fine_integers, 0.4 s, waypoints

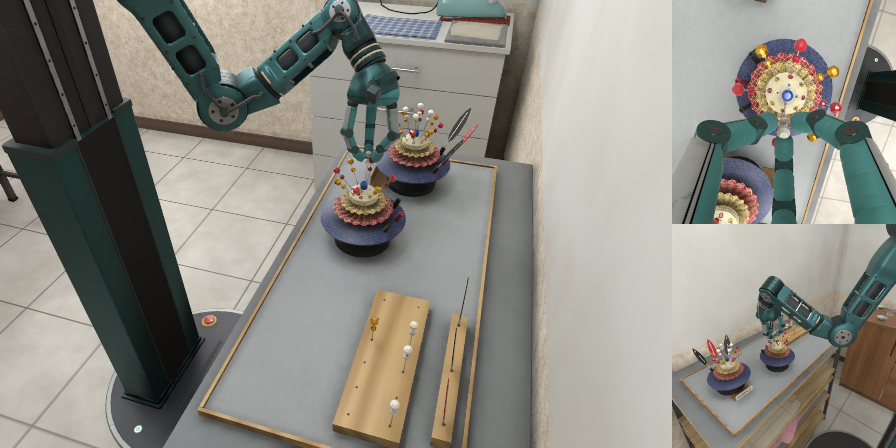R 450 106 197, 3 -28 -96, -96 27 -11, 14, tips 0 -15 152, 14 8 152, -12 7 152. Base. Camera 638 -674 675, -24 74 -63, 95 30 -1
45045,10648,19654,17732,-23862,3640,1364,0,-1550,15239,1364,787,15223,-1222,705,15246,0,0,0

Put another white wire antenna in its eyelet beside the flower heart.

45582,10821,22028,17472,-24118,3522,2160,0,-1847,15238,1611,935,15223,-1572,906,15244,-8,-1,1
